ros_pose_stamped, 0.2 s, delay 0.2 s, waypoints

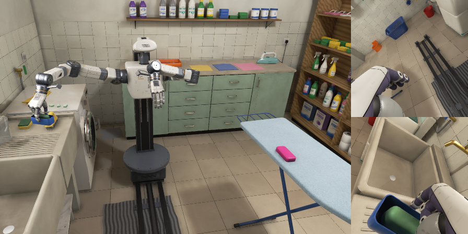R 590 -672 1043, 0 0 -100, 90 -44 0, 32, tips 14 13 125, 15 76 125, 6 45 63, -10 43 56, -22 42 51. L 588 -16 1079, 0 0 -100, -100 0 0, 96, tips 15 12 123, 21 -106 124, 4 -106 125, -13 -107 122, -28 -104 102. Base. Camera 2030 -271 1731, -86 23 -46, 25 97 2
right_pose: {position: {x: 0.5898, y: -0.6725, z: 1.0428}, orientation: {x: -0.848, y: -0.529, z: 0.001, w: 0.001}}
right_gripper: {position: 0.0319}
right_thumb: {thumb_x: 0.0141, thumb_y: 0.0135, thumb_z: 0.1245}
right_index: {index_x: 0.0145, index_y: 0.0761, index_z: 0.1253}
right_middle: {middle_x: 0.0061, middle_y: 0.0448, middle_z: 0.0626}
right_ring: {ring_x: -0.0099, ring_y: 0.0434, ring_z: 0.0556}
right_little: {little_x: -0.0219, little_y: 0.0420, little_z: 0.0509}
left_pose: {position: {x: 0.5882, y: -0.0160, z: 1.0791}, orientation: {x: -0.707, y: 0.707, z: 0.001, w: 0.001}}
left_gripper: {position: 0.0960}
left_thumb: {thumb_x: 0.0151, thumb_y: 0.0120, thumb_z: 0.1231}
left_index: {index_x: 0.0211, index_y: -0.1057, index_z: 0.1242}
left_middle: {middle_x: 0.0040, middle_y: -0.1062, middle_z: 0.1253}
left_ring: {ring_x: -0.0125, ring_y: -0.1069, ring_z: 0.1216}
left_little: {little_x: -0.0281, little_y: -0.1044, little_z: 0.1022}
base: {forward: 0.0000, left: 0.0000, turn_left: 0.000}

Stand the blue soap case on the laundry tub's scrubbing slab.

right_pose: {position: {x: 0.5909, y: -0.6717, z: 1.0429}, orientation: {x: -0.852, y: -0.523, z: -0.001, w: -0.001}}
right_gripper: {position: 0.0173}
right_thumb: {thumb_x: 0.0153, thumb_y: 0.0293, thumb_z: 0.1225}
right_index: {index_x: 0.0162, index_y: 0.0608, index_z: 0.1226}
right_ring: {ring_x: -0.0101, ring_y: 0.0436, ring_z: 0.0555}
right_little: {little_x: -0.0212, little_y: 0.0411, little_z: 0.0514}
left_pose: {position: {x: 0.5890, y: -0.0149, z: 1.0787}, orientation: {x: -0.707, y: 0.707, z: 0.000, w: 0.000}}
base: {forward: -0.0042, left: -0.0001, turn_left: -0.017}
